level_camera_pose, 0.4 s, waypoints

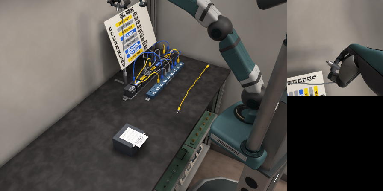R -127 480 1260, -18 83 53, -98 -22 0, 2, tips 19 34 106, 18 57 108, 7 45 63. Base. Camera 1027, 0 63 77, 100 0 0
R468620565482583553402478500002t500500500i500500500m500500500 B500500500

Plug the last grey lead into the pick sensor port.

R490620564490586550402484508000t501511494i503488493
